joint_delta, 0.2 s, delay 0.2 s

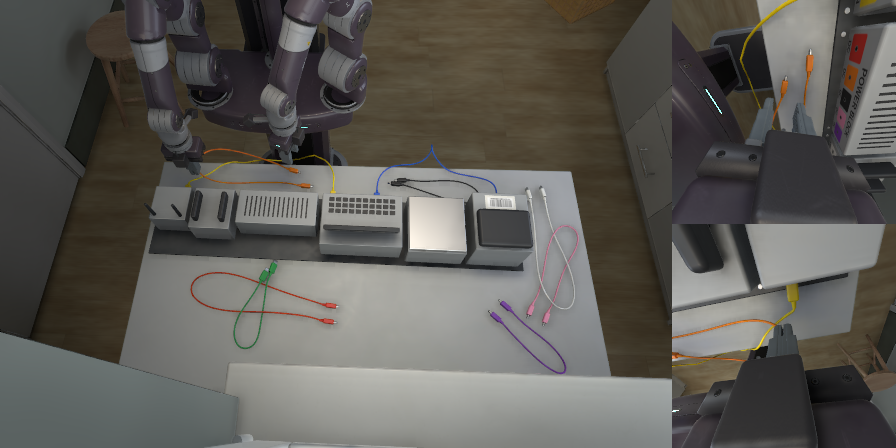R joints 5 -2 21 136 0 25 -5, 287 -210 67, 0 0 -100, -2 -100 0, 1. L joints -36 -7 22 131 0 34 108, 249 52 96, -1 0 -100, 95 -30 -1, 30. Torso joints 619. Base. Camera 918 227 1139, -41 -4 -91, -4 100 -2

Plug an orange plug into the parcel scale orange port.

R500500500500500500500499 L497528531498500444508496 B500500500
